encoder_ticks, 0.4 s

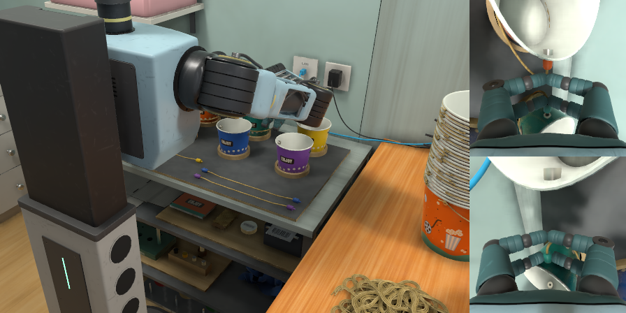R joints 66 18 -79 64 -130 57 50, 661 -69 70, 49 14 -86, -87 1 -50, 0, tips 19 -7 108, 19 7 108, -19 12 109, -19 -13 109. L joints 62 17 -73 68 -147 72 55, 654 110 78, 52 12 -84, 85 -1 53, 0, tips 19 4 109, 19 -7 111, -19 -7 109, -19 7 109. Torso joints 646. Base. Camera -578 -630 707, 75 44 -50, 51 -86 1
2797,2249,1154,2773,569,2695,2614,0,19,-7,108,19,7,108,-19,12,109,-19,-13,109,2752,2239,1221,2818,370,2869,2669,0,19,4,109,19,-7,111,-19,-7,109,-19,7,109,646,0,0,2048

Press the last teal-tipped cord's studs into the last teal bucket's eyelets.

2797,2249,1154,2772,569,2695,2614,0,19,-6,108,19,5,107,-19,9,107,-19,-10,107,2754,2229,1220,2809,369,2870,2671,0,19,0,107,19,-1,106,-19,-4,106,-19,3,106,646,0,0,2048
